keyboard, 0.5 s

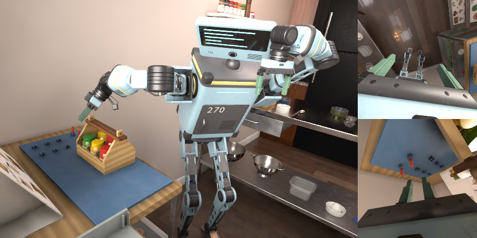R -404 400 1005, -60 78 -19, 24 -5 -97, 24. L 377 197 910, 0 100 0, -96 0 -26, 110. Base. Camera 529, 3 35 94, 100 -8 0

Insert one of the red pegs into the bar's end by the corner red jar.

R> a7 f33 w6 i1 q8 j6
